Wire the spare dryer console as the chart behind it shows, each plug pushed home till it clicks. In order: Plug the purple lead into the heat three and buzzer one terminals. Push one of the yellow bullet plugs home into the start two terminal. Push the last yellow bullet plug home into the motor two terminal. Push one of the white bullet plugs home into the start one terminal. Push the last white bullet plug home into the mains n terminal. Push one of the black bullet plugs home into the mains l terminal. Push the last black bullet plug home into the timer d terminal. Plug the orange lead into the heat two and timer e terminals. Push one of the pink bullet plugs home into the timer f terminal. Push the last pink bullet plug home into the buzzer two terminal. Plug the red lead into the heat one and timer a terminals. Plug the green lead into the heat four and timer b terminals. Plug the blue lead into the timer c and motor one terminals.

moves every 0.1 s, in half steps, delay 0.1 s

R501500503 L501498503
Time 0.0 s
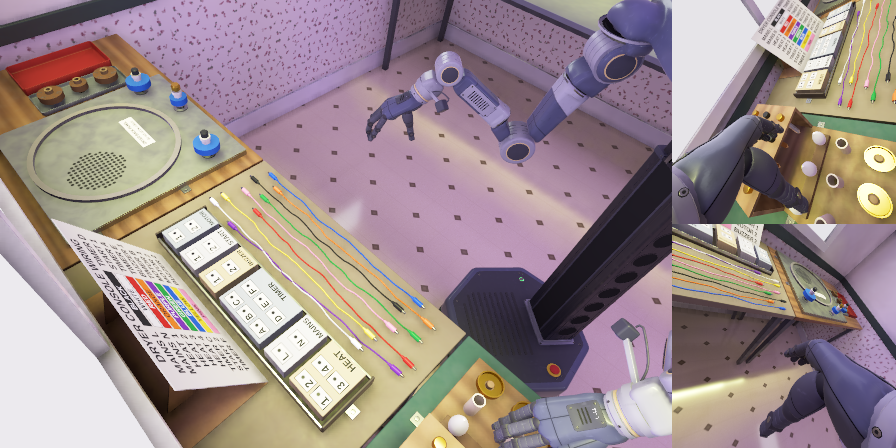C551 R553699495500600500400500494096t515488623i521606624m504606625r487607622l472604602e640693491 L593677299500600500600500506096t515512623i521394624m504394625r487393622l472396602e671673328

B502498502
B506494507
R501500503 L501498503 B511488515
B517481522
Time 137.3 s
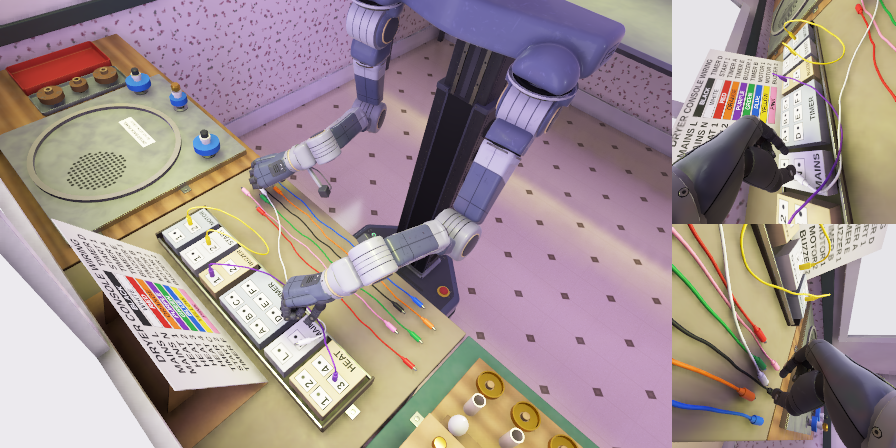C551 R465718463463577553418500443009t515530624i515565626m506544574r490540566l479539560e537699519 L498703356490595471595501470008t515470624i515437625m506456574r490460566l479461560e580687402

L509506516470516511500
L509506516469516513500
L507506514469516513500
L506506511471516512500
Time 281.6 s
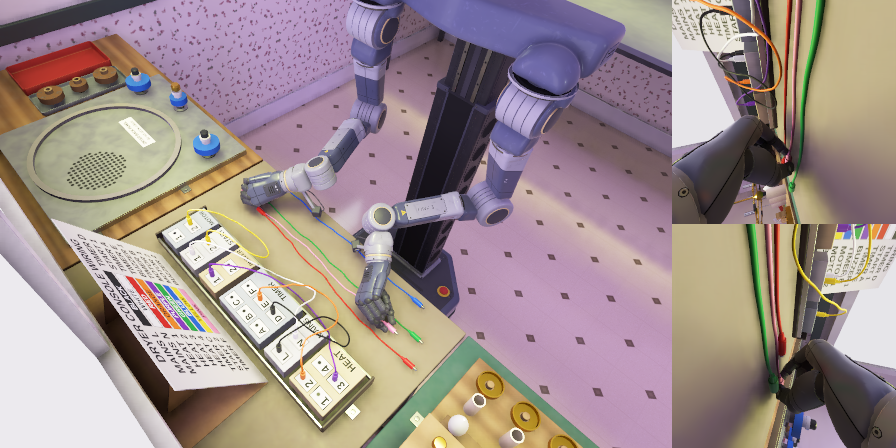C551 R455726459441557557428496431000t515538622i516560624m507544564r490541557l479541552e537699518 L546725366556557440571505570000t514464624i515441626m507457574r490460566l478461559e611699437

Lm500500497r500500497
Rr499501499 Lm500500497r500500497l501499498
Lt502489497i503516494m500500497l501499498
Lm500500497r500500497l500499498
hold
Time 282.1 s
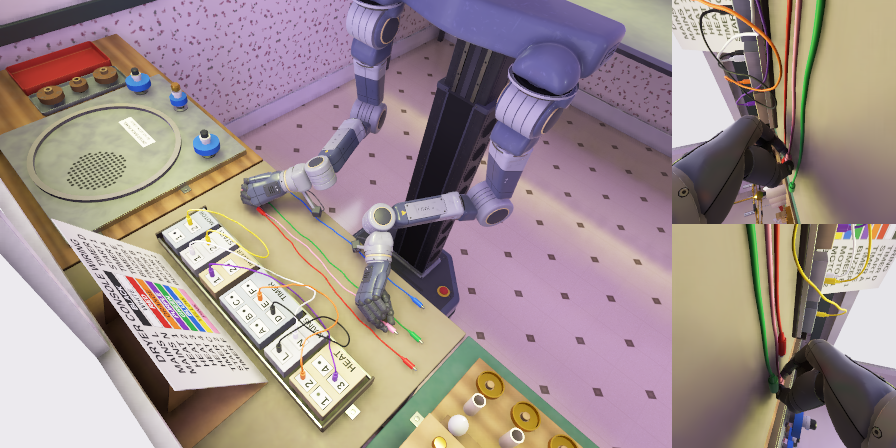C551 R455726459441557557428496431000t514538622i516560625m507545563r490542556l478542551e537699518 L546725365556557440571505570000t514462624i516441626m507456569r490460561l479460555e611699438

Lm500500497r500499497l500500498
hold
R501502503 L505504504m500500497r500499498l500499498
L505502504
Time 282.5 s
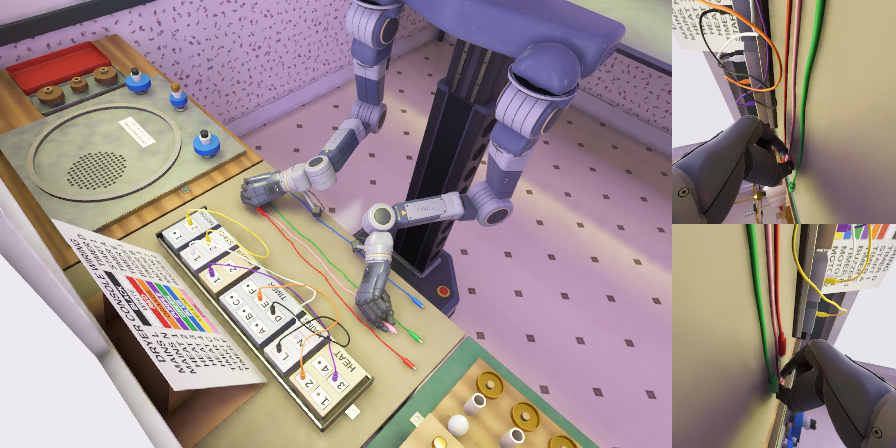C551 R455726459441557557428496431000t514538622i516560625m507545563r490542556l478542551e537699518 L547725366556557440571505570000t514462624i516442626m507456566r490459558l479460553e611699437

R501498503 L503500503
R503496503 L504498501m500499498r499499499l500499499
R504492501t501505499i501492498r500501500 L501494503
R503486499t500502500i500496499 L501488503t501490497i502513496
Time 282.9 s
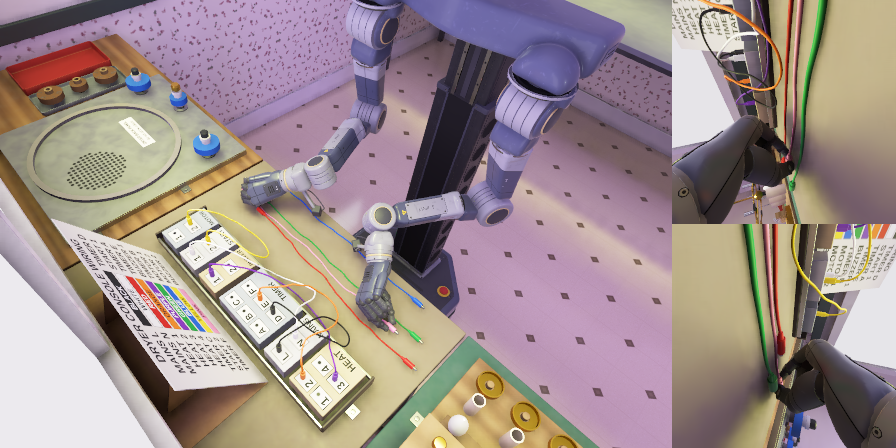C551 R455725459442557558428497431000t514538623i516559624m507545563r490542556l478542551e537699518 L547725366556557440571504570000t515463624i516443626m507456564r490459557l478458552e611699438

R503482497t500501500i500497499m500500501r500500501l500500501 L499480504t500493498i501509498r500498499
R506480496i500498499m500500502 L498478506t500495498i501507498m500500501r500499500
R505486498t500504499i500497499r500499502l501499502 Lt500494498m500500502r500500501l501501501
Rm500500502 L499496502r500501502
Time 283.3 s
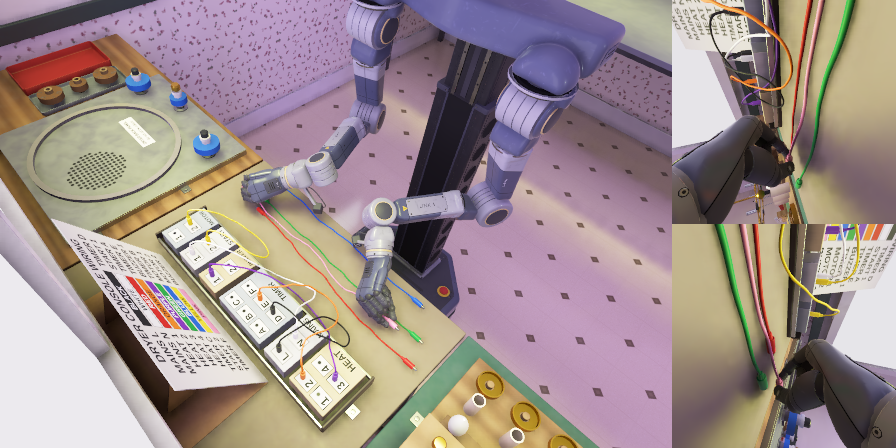C551 R456721458442557558428497431001t514536624i516559624m507544564r490542557l478542552e537699518 L546721366556557440571504570000t514465624i516443626m507455563r490457556l478458551e611699437

Rt501504499 Lm500500502l501501502
hold
hold
hold
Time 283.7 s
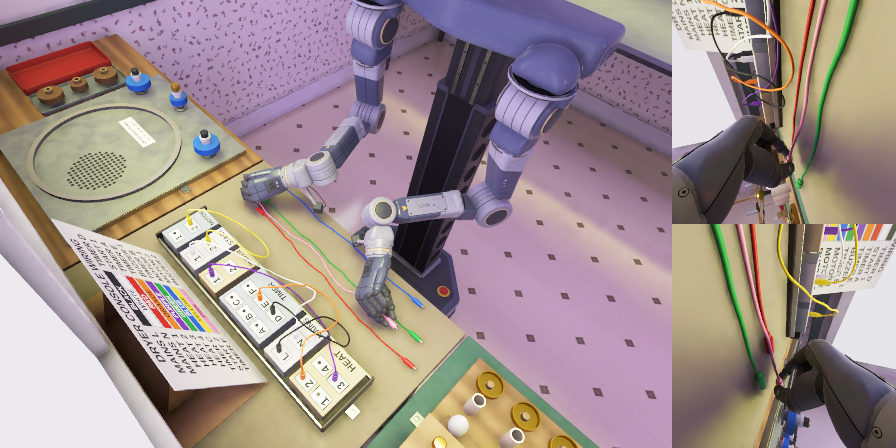C551 R456721458442557558428497431000t515537623i516559625m507544565r490542558l479541553e537699518 L546721367556557440571504570001t514465624i517443626m507455565r490458558l479459553e611699437

Rt500503499
L502500501
hold
hold
R499490497493502495500t501504499i501495499 L497490501505502504500t501492498
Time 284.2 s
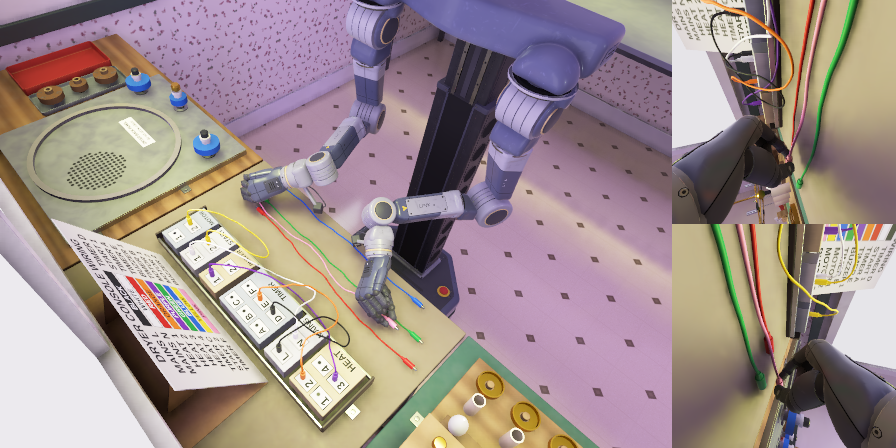C551 R456721458442557558428497431000t514537623i516559625m507544565r490542558l479541553e537699518 L546721366556557440571504570001t514465624i517443626m507455566r490458558l479459553e611699437

R498478495489506489500 L493476501512504509500i500508498
R497462490483508484500m500500499r500500499 L484458502517508516500m500500499l500500499
R498450484476510480500t500505499 L477444504524510520500i501508497r500499499
R497444480475512477500l500501499 L473438504526510521500
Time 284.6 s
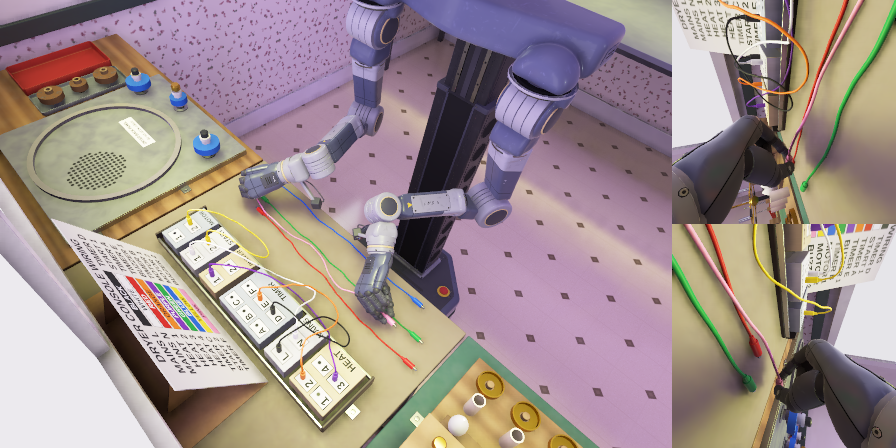C551 R456717457448566555425496434000t515536623i516559625m507544565r490542558l479541553e534699515 L544717367550566444573503568000t514464624i516443626m507455565r490458558l479459553e610699436

R497442475475512477500r500501499 L468438504526510521500
R497446471474512479500 L461442506526510521500
R498450467473512481500 L455446506526510521500
R497454464473512481500 L450454506527510519500
